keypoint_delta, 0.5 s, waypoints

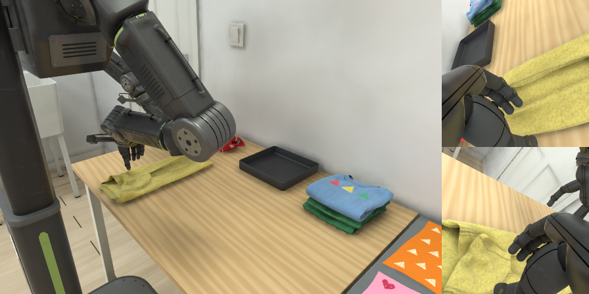R -280 436 845, -1 100 10, -11 -10 99, 36, tips 12 15 104, 18 63 105, 3 64 106, -11 64 102, -24 66 92. L -239 434 1068, -5 100 2, -91 -5 41, 36, tips 13 -15 105, 18 -64 105, 3 -64 105, -11 -64 102, -23 -66 92. Base. Camera 1311, 0 42 91, 100 1 0

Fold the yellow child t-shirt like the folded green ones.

R469546462484500495541500497t500499500i500502500m500502500r500502500l500501500 L359542358519507464536493533t499501500i500498500m500498500r500498500l500499500 B500500500
